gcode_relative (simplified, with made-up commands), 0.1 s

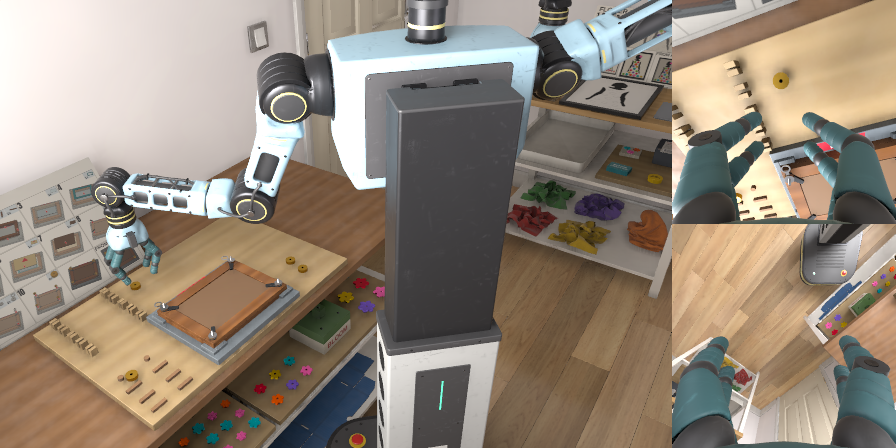R 342 -369 425, 0 0 -100, 0 100 0, 112, tips 19 -66 131, 19 66 131, -19 66 131, -19 -66 131. L 230 609 101, 0 -1 -100, 47 -88 1, 41, tips 19 27 131, 19 -31 131, -19 -31 131, -19 31 131. Base. Camera -881 272 904, 83 -10 -55, -14 -99 -4

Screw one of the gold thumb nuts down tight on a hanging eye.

T2 G91 G1 X5.5 Y2.1 Z-9.0 A0.1 B0.1 C4.3 S35.4
T2 M100 (index) 0.0 3.4 0.0
T2 M100 (middle) 0.0 3.5 0.1
T2 M100 (ring) 0.0 -2.4 0.0
